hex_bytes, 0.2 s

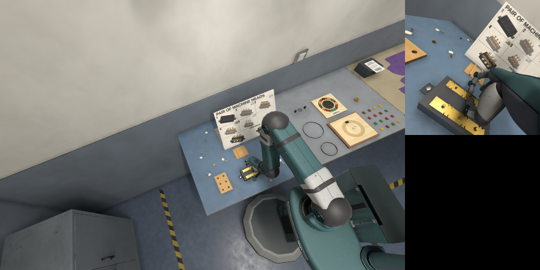R 161 1172 397, -9 100 -3, -35 -1 94, 2, tips 18 33 106, 27 56 107, 7 45 64. Base. Camera 1205, -12 87 49, 99 13 0

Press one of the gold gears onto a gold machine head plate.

7FF7FF809800800800FFF7F48097FD8008008008008008007FE8007FD
